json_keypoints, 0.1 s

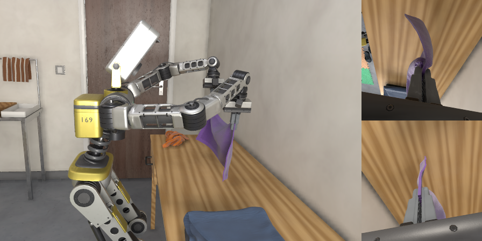R 541 -130 1070, 1 15 -99, -100 3 0, 3. L 533 209 1121, 0 -32 -95, 100 0 1, 3. Base. Camera 167 -1209 1363, 13 96 -24, 99 -12 5
{"right": {"points": [540.6, -148.1, 1188.5, 552.6, -130.3, 1069.9, 529.8, -129.6, 1069.8]}, "left": {"points": [532.9, 247.0, 1234.4, 545.0, 209.1, 1120.6, 521.9, 209.2, 1120.4]}, "base": [0.0, 0.0, 0.000]}

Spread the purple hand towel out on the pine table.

{"right": {"points": [548.6, -155.0, 1205.8, 559.1, -149.2, 1086.0, 538.7, -149.5, 1085.9]}, "left": {"points": [535.9, 259.9, 1211.7, 547.9, 209.3, 1103.0, 526.8, 208.8, 1103.0]}, "base": [-0.1, 0.0, 0.000]}
